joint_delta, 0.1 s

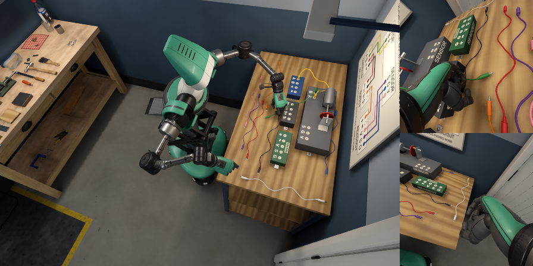R joints 127 102 -81 115 104 -82 28, 415 -394 231, 1 35 -94, 100 -9 -3, 9, tips 17 30 106, 18 64 108, 6 43 74, -10 40 66, -22 39 59. L joints 92 50 -78 96 93 -60 -10, 566 122 37, -6 -1 -100, -59 81 3, 9, tips 17 -30 106, 18 -64 108, 6 -43 74, -10 -40 66, -22 -39 60. Torso joints 181. Base. Camera 558 -827 1347, -26 43 -86, 93 34 -11

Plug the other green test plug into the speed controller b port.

R500500500500500500500501t500499500i499500500m500500500r500500500l501500499 L498495486541441522525501t500500500i500500500m500500501r500500500l501500500
